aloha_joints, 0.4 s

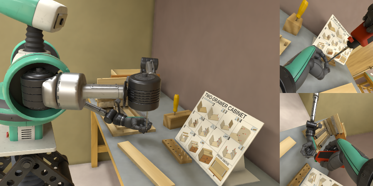R joints 94 25 -87 94 93 -51 -41, 497 86 257, 40 6 -91, -18 98 -2, 36, tips 16 19 125, 23 69 125, 5 70 125, -12 70 122, -28 64 109. L joints 24 48 -54 94 24 11 107, 513 81 92, 18 -97 -16, -98 -18 -1, 0, tips 17 -38 107, 19 -52 108, 7 -45 65, -10 -42 58, -21 -42 52. Torso joints 317. Base. Camera 6 -988 646, 37 88 -30, 92 -38 5
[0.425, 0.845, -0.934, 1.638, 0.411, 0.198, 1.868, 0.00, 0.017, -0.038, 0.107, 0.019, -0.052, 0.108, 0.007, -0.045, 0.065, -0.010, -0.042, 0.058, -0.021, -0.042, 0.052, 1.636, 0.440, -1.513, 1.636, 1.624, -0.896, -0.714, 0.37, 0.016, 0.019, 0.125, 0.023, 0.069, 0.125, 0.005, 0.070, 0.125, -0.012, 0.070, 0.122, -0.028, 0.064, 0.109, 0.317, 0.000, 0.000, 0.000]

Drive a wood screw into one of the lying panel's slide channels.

[0.423, 0.845, -0.933, 1.639, 0.411, 0.198, 1.867, 0.00, 0.018, -0.043, 0.104, 0.020, -0.049, 0.105, 0.007, -0.045, 0.065, -0.010, -0.041, 0.058, -0.021, -0.041, 0.053, 1.634, 0.440, -1.515, 1.640, 1.619, -0.894, -0.710, 0.22, 0.019, 0.064, 0.107, 0.020, 0.045, 0.116, 0.005, 0.057, 0.120, -0.013, 0.064, 0.120, -0.027, 0.063, 0.109, 0.318, 0.000, 0.000, 0.000]
